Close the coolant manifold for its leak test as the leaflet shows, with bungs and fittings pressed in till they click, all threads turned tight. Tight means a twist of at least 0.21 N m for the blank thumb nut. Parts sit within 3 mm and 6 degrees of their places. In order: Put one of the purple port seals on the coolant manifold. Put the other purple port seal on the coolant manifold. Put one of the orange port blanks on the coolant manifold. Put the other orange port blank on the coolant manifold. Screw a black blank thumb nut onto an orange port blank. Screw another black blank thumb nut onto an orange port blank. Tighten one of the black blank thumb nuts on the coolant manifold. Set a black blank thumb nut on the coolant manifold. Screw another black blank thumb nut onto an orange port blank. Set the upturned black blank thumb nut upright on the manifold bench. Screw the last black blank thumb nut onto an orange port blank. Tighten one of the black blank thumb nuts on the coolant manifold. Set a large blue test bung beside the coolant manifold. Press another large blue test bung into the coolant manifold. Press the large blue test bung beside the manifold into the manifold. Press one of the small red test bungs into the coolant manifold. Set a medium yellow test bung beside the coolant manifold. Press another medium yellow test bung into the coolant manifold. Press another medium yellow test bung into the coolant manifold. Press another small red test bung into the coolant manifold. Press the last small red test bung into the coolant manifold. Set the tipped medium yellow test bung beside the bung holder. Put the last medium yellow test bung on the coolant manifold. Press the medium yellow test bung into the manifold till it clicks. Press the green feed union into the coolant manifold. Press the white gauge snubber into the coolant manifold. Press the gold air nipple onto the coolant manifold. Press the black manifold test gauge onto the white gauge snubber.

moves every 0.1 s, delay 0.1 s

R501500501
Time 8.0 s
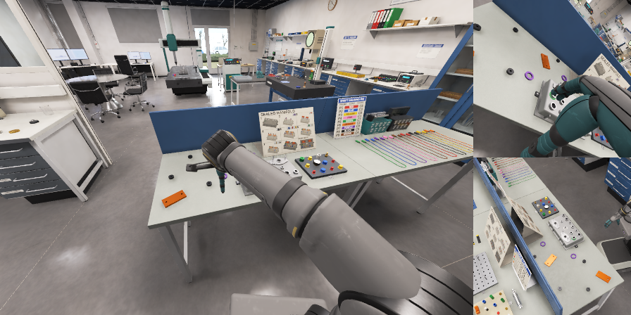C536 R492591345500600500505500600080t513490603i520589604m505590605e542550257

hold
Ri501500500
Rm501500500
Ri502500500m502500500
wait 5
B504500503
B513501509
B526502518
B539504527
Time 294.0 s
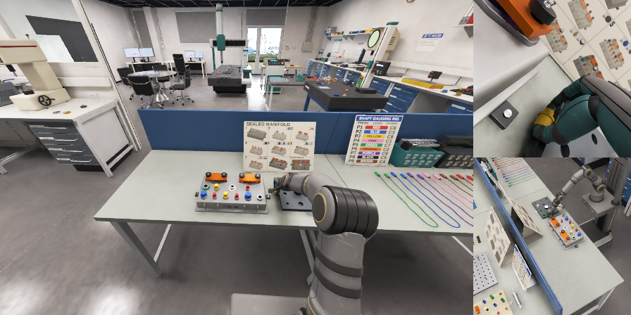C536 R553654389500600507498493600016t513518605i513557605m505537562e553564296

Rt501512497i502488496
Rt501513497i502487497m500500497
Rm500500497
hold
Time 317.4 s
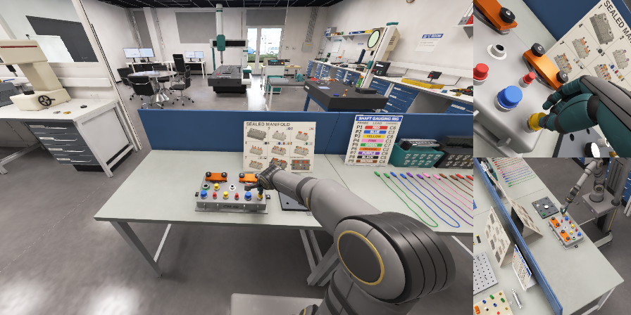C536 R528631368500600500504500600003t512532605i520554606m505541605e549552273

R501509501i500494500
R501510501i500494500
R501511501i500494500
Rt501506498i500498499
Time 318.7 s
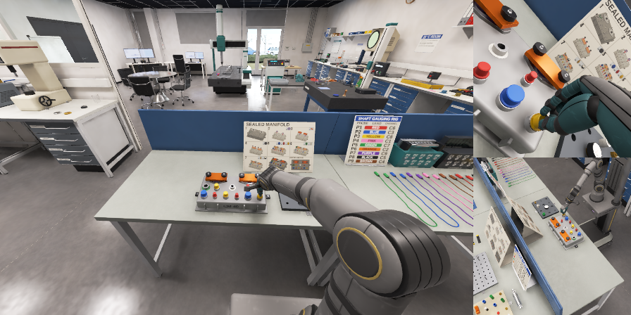C536 R528633369500600501504499600000t511530605i519544604m505537602e549553275

R500525499t504520493m500498500
R500502504500500500500
hold
R500502504500500500500
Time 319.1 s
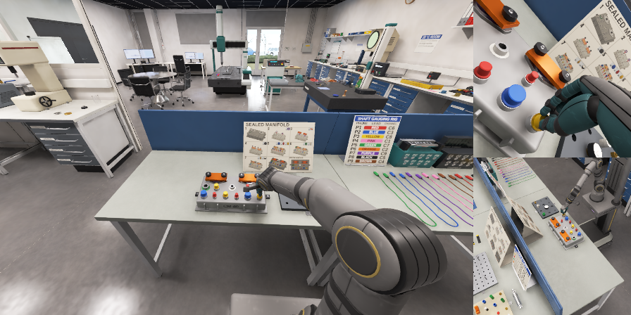C536 R527633369501600501504499600000t510530605i519544604m505537601e549553276

hold
hold
R501503501
R501502501
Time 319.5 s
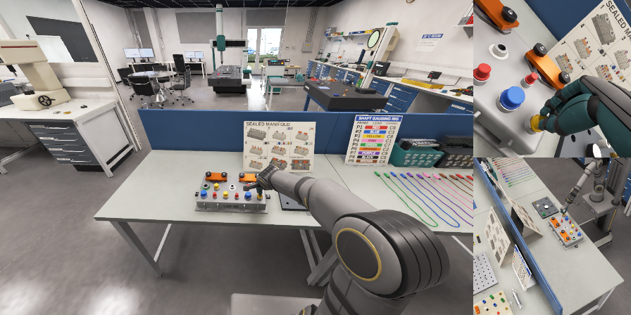C536 R527632368501600501504499600000t511529605i519544604m505536602e549552274

hold
R501501500
R501500500
R501499499
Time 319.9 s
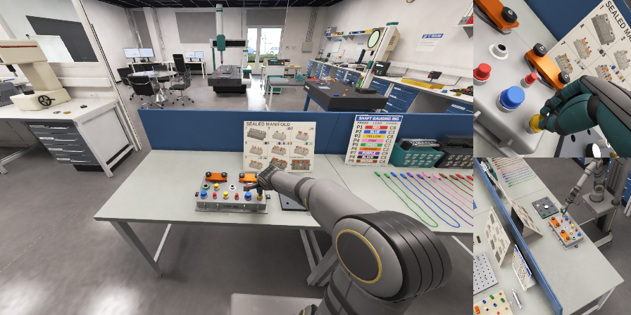C536 R528632368501600501504499600000t511530605i519544605m505537602e549552273

hold
R501499500t503516494i499496498m499499499
R501498500499500501500t502505497i500503499m500507501
R502497500t501490499i501512500m501518502
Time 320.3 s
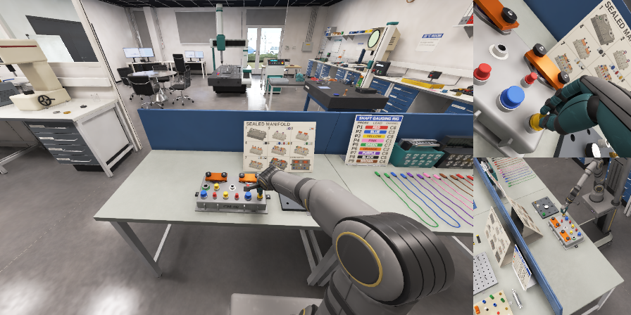C536 R528632367501600501504499600000t512532605i519546605m505539603e548552272

R504498501t501483500i501513500m501521502
R504499501500500501500i500513500m500517501
Ri500507500
R502502500
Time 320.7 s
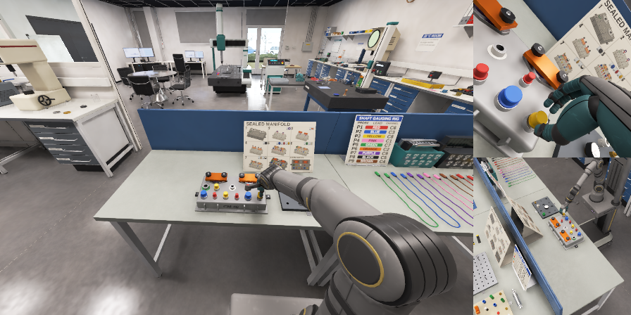C536 R528631367500600500504500600029t513518604i520561605m506560605e549552272

R501507500
R501511500
R501513500
R500511500
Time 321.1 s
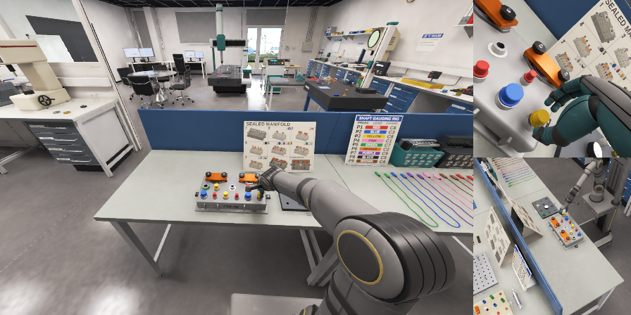C536 R529633367499600500504500600033t513516604i520562605m506562605e549552272

R500507500
hold
hold
hold
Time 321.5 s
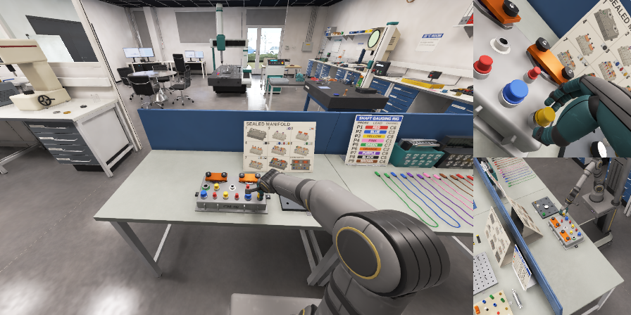C536 R529635367499600500504500600033t513516604i520562605m506562605e549552274

hold
hold
R502500501
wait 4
Rt500505500i500496500m500496500
hold
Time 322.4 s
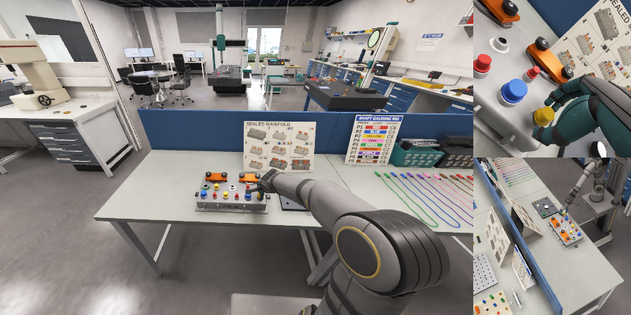C536 R529635367499600500504500600033t513516604i520562605m506562605e550552274

Rt500505500i500496500m500496500
Rt500504500i500496500m500496500
Rt500504500i500496500m500496500
Rt500504500i500496500m500496500
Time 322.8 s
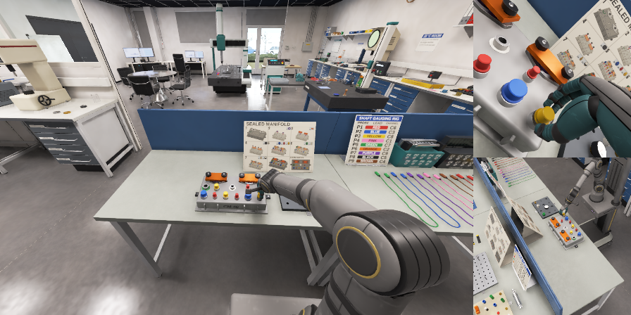C536 R529635367499600500504500600023t513522604i520557605m506558605e550552274

Rt500504500i500496500m500496500
Rt500499500i500495500m500496500
Rt499500500i500499500m499500500
R501500500t500506498i499498499m500499499
Rt501508498i499498499m500498499
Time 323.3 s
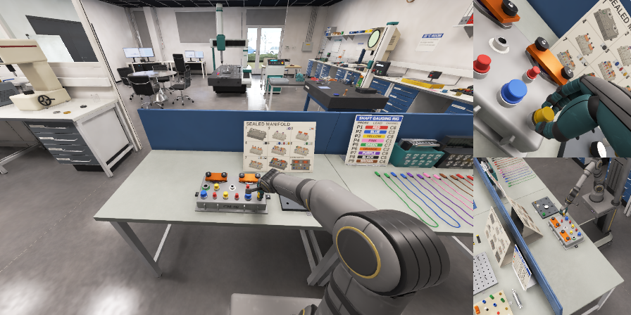C536 R529635367499600500504500600017t513523605i520554606m505553605e550552274

Ri499497499
Ri499496499m500497499
Rt501507499i499495499m500496499
Rt501508498
Rt501509497i499494498m499495498
Rt501510497
R501499500
R501498500
hold
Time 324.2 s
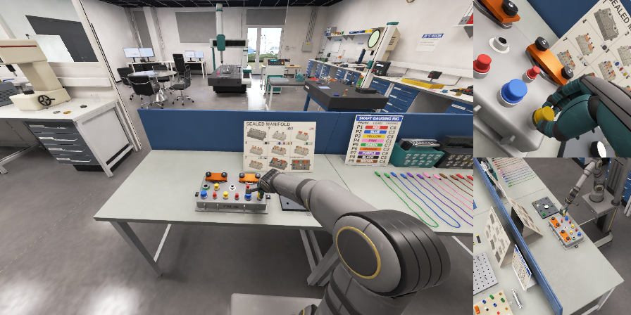C536 R529635367499600500504500600014t512526604i520553605m505553605e550552274

R500499500
R500501500
R500504500
R500506500
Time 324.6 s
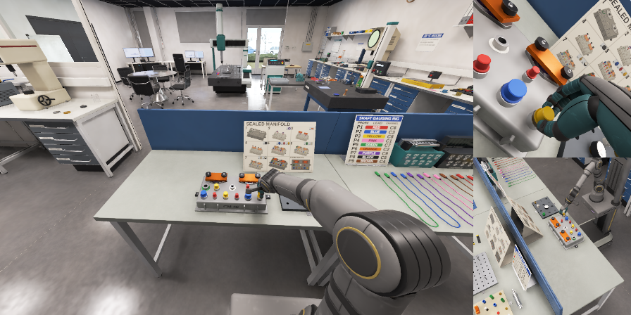C536 R529635367499600500504500600014t512526604i520553605m505553605e550552274

R500508499m500495498
R500511499t501511497i499493498m500494498
R500513499t502513496
Ri499492498m500493498
